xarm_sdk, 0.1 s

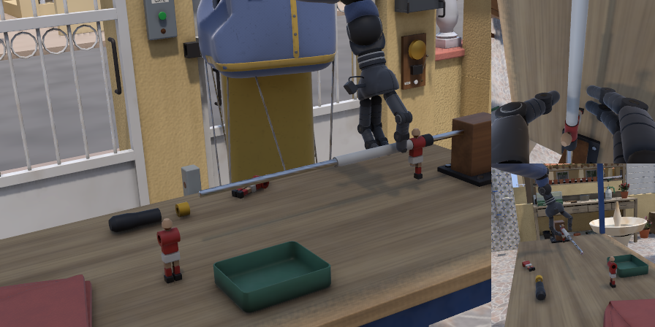R 845 132 923, 32 12 -94, -88 -33 -34, 47, tips 0 -35 176, 15 33 178, -15 34 178. Camera 2247 -328 1378, -95 9 -31, 12 99 -7
arm.set_servo_cartesian([845.2, 131.8, 923.0, -159.8, 0.1, -69.7])
arm.set_gripper_position(260)
arm.move_thumb(0.0, -35.4, 176.4)
arm.move_index(15.2, 33.3, 177.6)
arm.move_middle(-15.2, 34.1, 177.9)

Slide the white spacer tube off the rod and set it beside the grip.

arm.set_servo_cartesian([845.2, 131.4, 922.8, -159.8, 0.0, -69.7])
arm.set_gripper_position(247)
arm.move_thumb(0.0, -31.5, 176.4)
arm.move_index(15.2, 29.9, 177.6)
arm.move_middle(-15.2, 30.2, 177.9)
